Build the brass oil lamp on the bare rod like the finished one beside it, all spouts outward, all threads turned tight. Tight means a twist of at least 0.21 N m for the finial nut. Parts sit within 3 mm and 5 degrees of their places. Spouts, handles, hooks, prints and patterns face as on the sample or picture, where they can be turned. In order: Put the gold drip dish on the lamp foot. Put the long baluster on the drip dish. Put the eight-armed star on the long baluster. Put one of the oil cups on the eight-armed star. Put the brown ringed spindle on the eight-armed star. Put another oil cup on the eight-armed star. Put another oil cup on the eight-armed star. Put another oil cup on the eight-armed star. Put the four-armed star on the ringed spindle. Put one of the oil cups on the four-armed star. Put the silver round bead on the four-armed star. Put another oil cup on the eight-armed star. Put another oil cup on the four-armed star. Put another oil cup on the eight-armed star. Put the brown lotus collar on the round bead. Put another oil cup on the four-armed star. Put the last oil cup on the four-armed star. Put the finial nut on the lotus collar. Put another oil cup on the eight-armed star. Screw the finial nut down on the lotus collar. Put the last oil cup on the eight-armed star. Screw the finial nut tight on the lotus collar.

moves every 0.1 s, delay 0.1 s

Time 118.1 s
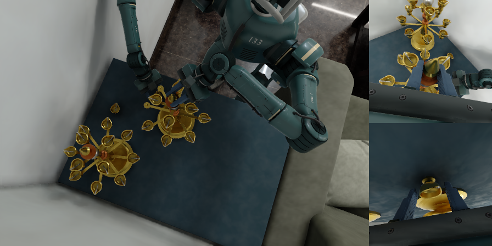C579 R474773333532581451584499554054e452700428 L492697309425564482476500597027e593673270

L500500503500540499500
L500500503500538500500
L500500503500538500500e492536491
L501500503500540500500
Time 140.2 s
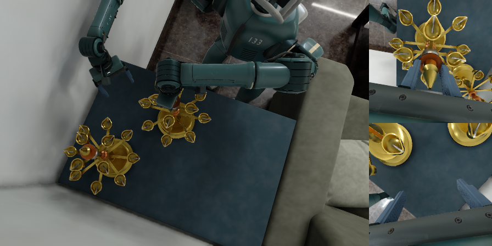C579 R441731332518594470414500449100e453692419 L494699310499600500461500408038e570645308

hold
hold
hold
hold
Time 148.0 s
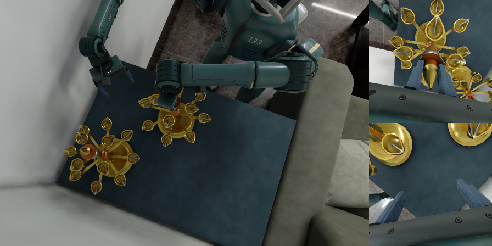C579 R441731332518594470414500449100e453692419 L494699310499600501466500406027e570645308

L500500499500542500500
L500500500500553500500
L500500500500557500500
L500501500500558500500
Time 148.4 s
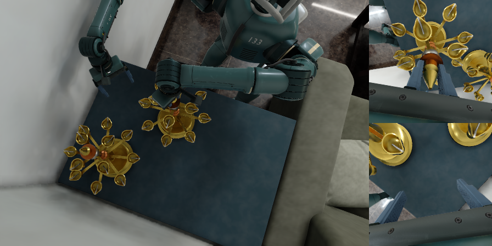C579 R441731332518594470414500449100e453692419 L494699310500600500417500444027e569649302

L500501500500558500500
L500501500500559500500e499509489
L500501500500558500500
L500501500500559500500
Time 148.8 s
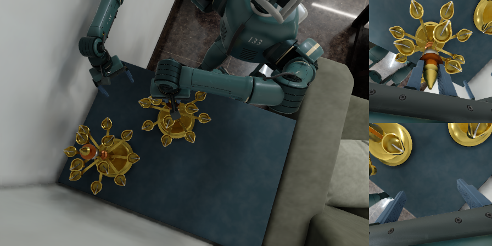C579 R441731332518594470414500449100e453692419 L494699310500600500402500518027e568652298

L500501500500559500500
L500501500500558500500
L501501500500559500500e498510492
L501501500500558500500
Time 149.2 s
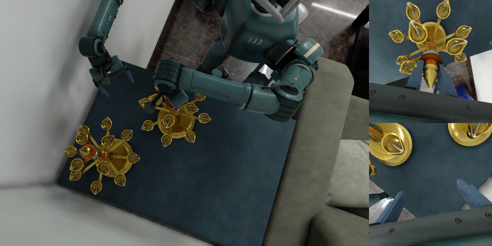C579 R441731332518594470414500449100e453692419 L494699310500600500451500587027e567657293

L501501500500557500500
L501501499500557500500
L501501499500559500500
L501501499500559500500e497508495
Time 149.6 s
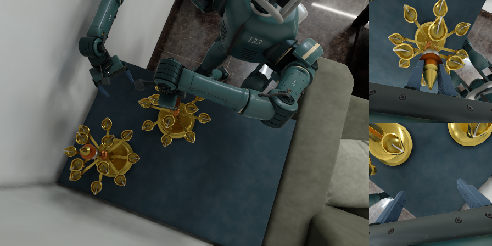C579 R441731332518594470414500449100e453692419 L494699310500600500546500589027e565663290

L500501499500558500500
L500501499500558500500
L500501499500558500500e498506497
L500501499500558500500e501500500
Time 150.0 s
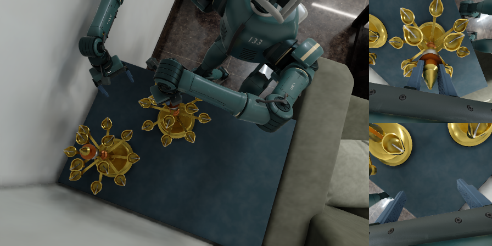C579 R441731332518594470414500449100e453692419 L494699310499600500595500532027e564666288

L500501499500558500500
L500501499500558500500e501499500
L500501499500559500500
L500501499500558500500e501498500
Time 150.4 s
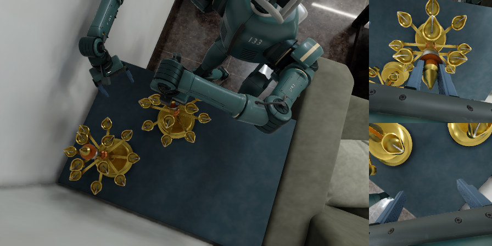C579 R441731332518594470414500449100e453692419 L494699310500600501585501447027e564666288

L500501499500557500500e501497501
L500501499500550500500
L500501499500540500500
L499501499500524500500
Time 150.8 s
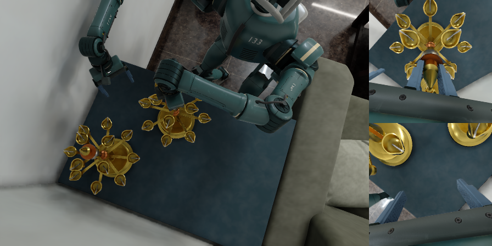C579 R441731332518594470414500449100e453692419 L494699310500600501520501402027e563667288

hold
hold
L500501499500501500514
hold
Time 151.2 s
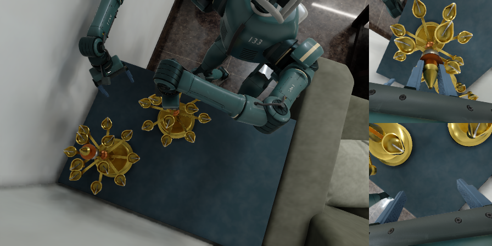C579 R441731332518594470414500449100e453692419 L494699310500600501500501400027e563668288

hold
hold
L500498501
L500490501
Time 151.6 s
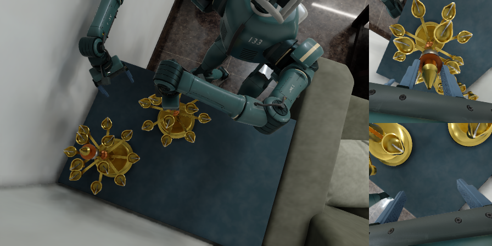C579 R441731332518594470414500449100e453692419 L494699309500600501499501400041e563668288

L502482500
L508479498
L518482494
L531493489
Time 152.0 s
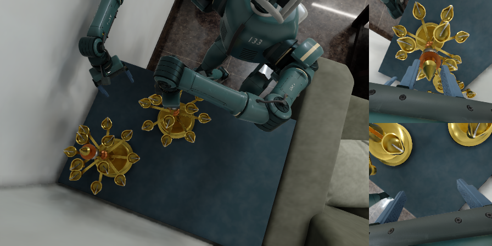C579 R441731332518594470414500449100e453692419 L497692309500600501499501400041e565665288

L541506486e539503473
L546517483e546508470
L548524481500500500500
L547529480
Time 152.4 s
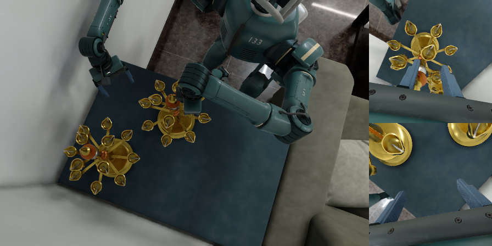C579 R441731332518594470414500449100e453692419 L512694303499600500499500400041e579666279

L545531479500500499540
L540528481500500499540
L535522483500500499540e539517489
L527515487500500500540e531511494
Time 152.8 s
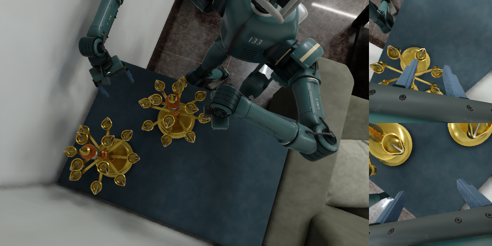C579 R441731332518594470414500449100e453692419 L531707294499600500499500400054e599676268

L518509491500500500537
L508505496
hold
L500500500
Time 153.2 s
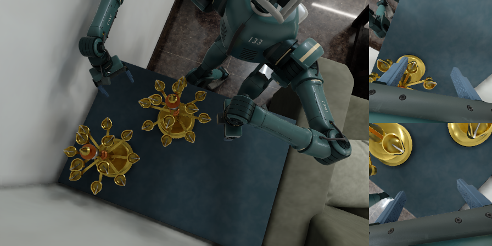C579 R441731332518594470414500449100e453692419 L540712290499600500499500400090e608680267

hold
hold
hold
hold
